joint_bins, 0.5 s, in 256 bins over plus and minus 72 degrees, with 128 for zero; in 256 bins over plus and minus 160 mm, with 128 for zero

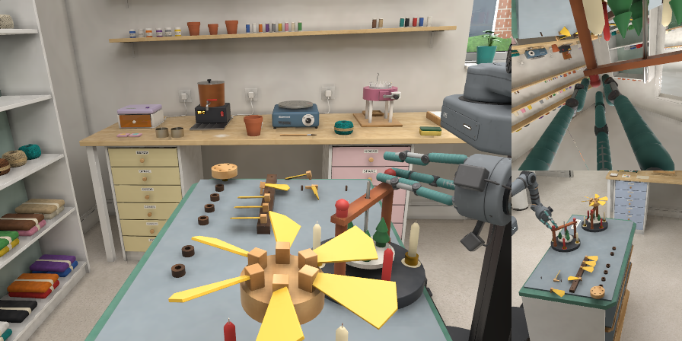R joints -90 15 70 105 -93 108 112, 351 268 1015, 69 -72 -6, 60 62 -50, 32. Torso joints 822. Base. Camera 526 959 1256, 11 -94 -33, -99 -10 -4

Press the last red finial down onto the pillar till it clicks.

130 126 130 127 124 135 126 64 128 128 128 128
